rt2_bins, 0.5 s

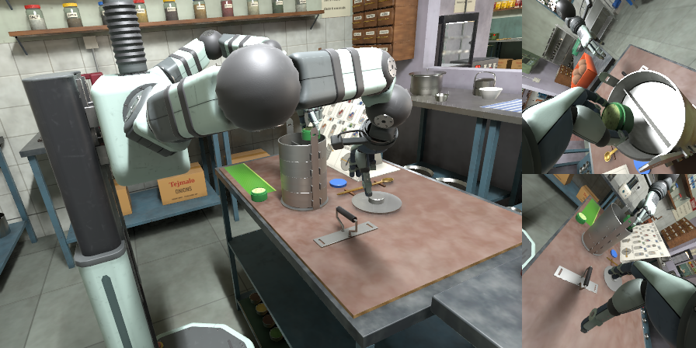R 441 -309 977, 1 1 -100, 37 93 1, 81, tips 13 -10 103, 20 89 104, 5 90 105, -8 34 55. L 503 10 1009, 8 0 -100, -10 100 -1, 31, tips 12 -11 104, 13 -71 106, 5 -38 53, -8 -36 47. Base. Camera 32 -829 1268, 32 87 -37, 92 -37 -9

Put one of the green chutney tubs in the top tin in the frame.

0 128 128 128 128 128 128 0 128 128 128 128 128 128 128 128 128 128 128 128 128 127 99 127 129 127 205 128 128 128 128 128 128 128 128 128 128 128 128 128 128 128
